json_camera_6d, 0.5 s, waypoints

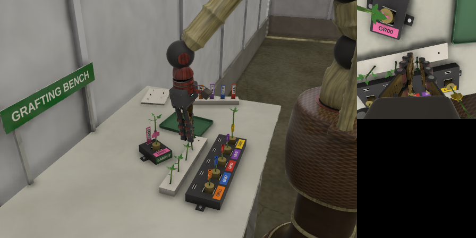R 34 50 1129, 10 86 50, 51 -48 71, 13. Base. Camera 669, -1 -88 -48
{"arm": {"position": [0.034, 0.050, 1.129], "rotation": [-0.854, -0.184, 0.486, 0.510, -0.480, 0.714], "gripper": 0.013}, "base": [0.000, 0.000, 0.000]}

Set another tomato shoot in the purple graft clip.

{"arm": {"position": [0.036, 0.050, 1.130], "rotation": [-0.854, -0.188, 0.484, 0.510, -0.480, 0.714], "gripper": 0.000}, "base": [0.000, 0.000, 0.000]}
